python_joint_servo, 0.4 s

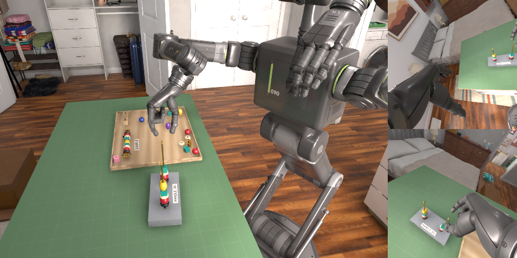R joints 100 41 -87 114 60 -85 104, 505 -113 225, 13 28 -95, 91 -41 1, 19, tips 15 23 124, 15 71 126, 7 43 74, -10 41 66, -22 40 59. L joints 132 53 -76 112 98 -105 60, 363 218 439, 0 0 -100, -100 0 0, 96, tips 15 12 123, 21 -106 124, 4 -106 125, -13 -107 122, -28 -104 102. Torso joints 313. Base. Camera 887 484 643, -55 -66 -51, -77 64 0
right.servo_j([1.748, 0.718, -1.514, 1.995, 1.046, -1.477, 1.812])
right.gripper.move(0.019)
right.move_thumb(0.015, 0.023, 0.124)
right.move_index(0.015, 0.071, 0.126)
right.move_middle(0.007, 0.043, 0.074)
right.move_ring(-0.010, 0.041, 0.066)
right.move_little(-0.022, 0.040, 0.059)
left.servo_j([2.303, 0.931, -1.328, 1.954, 1.718, -1.829, 1.046])
left.gripper.move(0.096)
left.move_thumb(0.015, 0.012, 0.123)
left.move_index(0.021, -0.106, 0.124)
left.move_middle(0.004, -0.106, 0.125)
left.move_ring(-0.013, -0.107, 0.122)
left.move_little(-0.028, -0.104, 0.102)
torso.move(0.313)
base.move(0.000, 0.000, 0.000)

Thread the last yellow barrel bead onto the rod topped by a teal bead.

right.servo_j([1.692, 1.113, -1.470, 2.253, 1.130, -1.289, 1.509])
right.move_index(0.015, 0.070, 0.126)
right.move_middle(0.006, 0.043, 0.074)
right.move_ring(-0.010, 0.040, 0.066)
right.move_little(-0.021, 0.039, 0.060)
left.servo_j([2.301, 0.934, -1.329, 1.957, 1.717, -1.827, 1.046])
